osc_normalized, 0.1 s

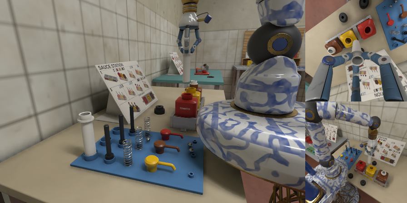R 317 -252 322, 1 1 -100, 84 54 1, 27, tips 0 -18 146, 20 13 146, -20 11 146. Base. Camera 186 525 314, 35 -89 -29, -93 -36 -2

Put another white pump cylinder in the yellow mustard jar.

[-0.038, -0.056, -0.037, 0.000, 0.000, 0.000, 0.83, 0.000, 0.000, 0.000, 0.000, 0.000, 0.000, 0.006, 0.002, 0.000, 0.000, 0.000, 0.000]
